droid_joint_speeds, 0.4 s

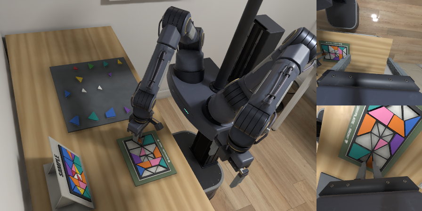R joints -46 65 -13 81 -5 47 101, 443 113 37, 0 -1 -100, 85 53 -1, 19. L joints 10 1 -22 95 -17 74 -28, 330 461 273, 0 0 -100, 0 100 0, 110. Torso joints 535. Base. Camera 825 749 1000, -40 -57 -71, -89 42 16

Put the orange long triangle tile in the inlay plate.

[0.01, 0.03, 0.00, 0.00, 0.00, -0.03, 0.00, 0.91, 0.00, 0.00, 0.00, 0.00, 0.00, 0.00, 0.00, 0.00, 0.000, 0.000, 0.000, 0.000]
